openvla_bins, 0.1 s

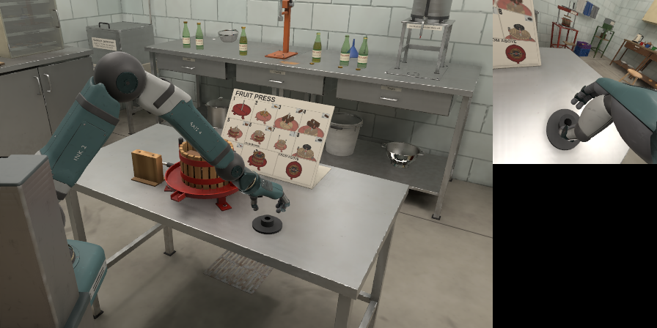R 62 127 1214, -4 65 76, 100 -2 7, 51, tips 15 14 124, 21 80 125, 4 80 125. Base. Camera 716, 1 -90 -44

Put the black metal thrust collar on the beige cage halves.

128 129 128 128 128 128 135 128 128 128 128 128 128 128 128 128 128 128 128
